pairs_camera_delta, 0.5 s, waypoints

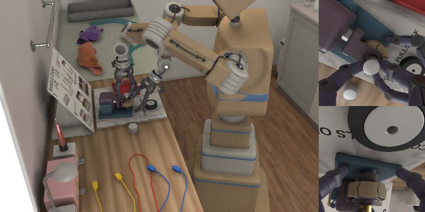R -118 -7 1512, -61 75 26, 36 55 -76, 70, tips 0 -44 146, 0 43 146. L -147 -52 1474, 4 81 58, 76 -40 51, 19, tips 0 18 146, 0 -18 146. Base. Camera 1711, -4 -81 -58

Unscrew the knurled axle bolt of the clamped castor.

R: position x=+2 y=-3 z=-3 rotation rx=-0.8 ry=+0.4 rz=-0.7 grip=+1 thumb thumb_x=+0 thumb_y=+0 thumb_z=+0 index index_x=+0 index_y=+1 index_z=+0 | L: position x=-1 y=+0 z=+0 rotation rx=-2.2 ry=-49.8 rz=-35.8 grip=-15 thumb thumb_x=+0 thumb_y=-19 thumb_z=-8 index index_x=+0 index_y=+27 index_z=-12 | base forward=+0 left=+0 turn_left=+0.0
